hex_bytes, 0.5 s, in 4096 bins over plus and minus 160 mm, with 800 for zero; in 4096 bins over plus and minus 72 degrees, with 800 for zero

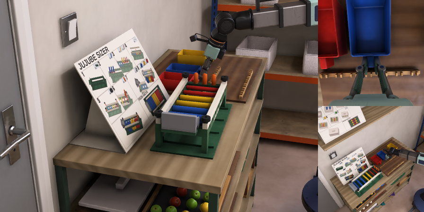R 175 638 1762, -32 94 11, 32 0 95, 15. Base. Camera 1526, 0 41 91, 100 1 0

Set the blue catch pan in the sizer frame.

8476504077FD8037F8FF2800800800
